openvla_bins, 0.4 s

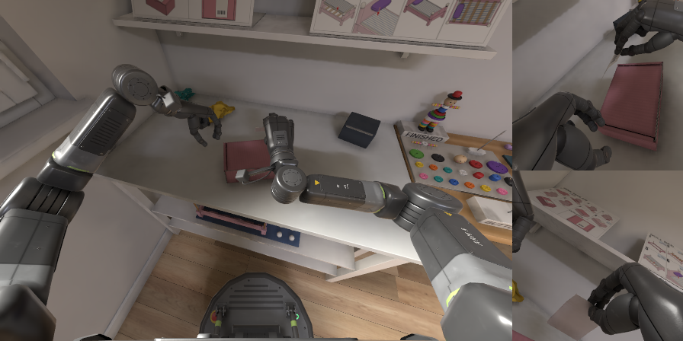R 38 -134 530, -7 -37 93, -5 -93 -37, 0, tips 15 41 123, 23 51 125, 6 51 125, -10 43 56, -22 42 51. L -143 -98 534, 15 70 70, -66 60 -46, 29, tips 15 -25 124, 23 -69 125, 6 -69 126, -10 -40 66, -21 -39 60. Base. Head 0 46. Camera 514, 0 -61 -79

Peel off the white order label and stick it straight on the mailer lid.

117 131 127 128 124 124 0 128 128 128 128 128 128 128 128 128 128 128 128 128 128 128 131 127 129 130 128 132 79 128 128 128 128 128 128 128 128 128 128 128 128 128 128 128 128 128 128 128 128
